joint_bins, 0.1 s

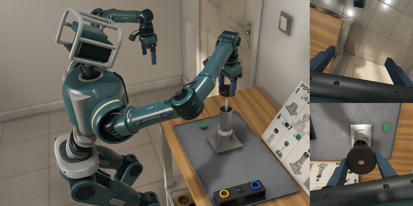R joints 127 43 -104 76 -66 109 -150, 489 -285 1066, -1 0 -100, -7 100 0, 58. L joints 135 51 -105 113 -56 98 -119, 362 206 1023, 0 0 -100, 0 100 0, 110. Torso joints 257. Base. Camera -156 -1205 1805, 28 77 -58, 91 -40 -8

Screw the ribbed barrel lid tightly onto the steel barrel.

128 128 128 127 129 129 126 122 128 128 128 128 128 128 128 255 128 128 128 128
